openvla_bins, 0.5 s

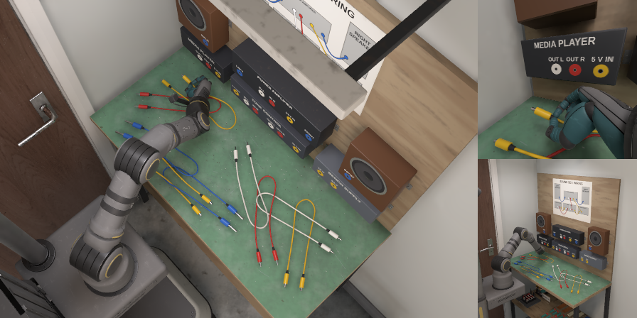R -143 -232 1773, -48 -29 83, 70 -69 17, 0, tips 15 29 91, 16 42 92, 6 38 53. Base. Camera 1593, 0 -39 -92

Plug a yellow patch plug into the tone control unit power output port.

145 148 102 162 160 176 0 129 135 122 130 122 122 128 128 128 128 128 128
